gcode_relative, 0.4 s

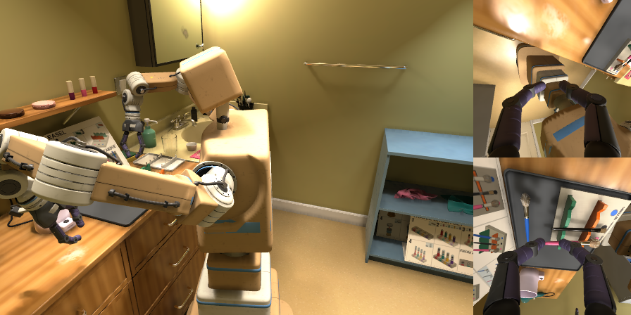R 459 -277 129, 4 25 -97, -99 17 0, 22, tips 0 -20 146, 0 19 147. L 390 254 147, -17 -44 -88, 20 -89 41, 21, tips 0 19 146, 0 -19 147. Base. Camera -80 871 640, 8 -91 -41, -100 -8 -1

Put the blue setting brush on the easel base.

T1 G91 G1 X0.0 Y-2.2 Z-0.8 A0.1 B0.0 C0.0 S23.2
T2 G91 G1 X0.4 Y-2.3 Z0.4 A0.2 B0.0 C0.0 S20.8
M100 (base) -4.3 20.5 3.0
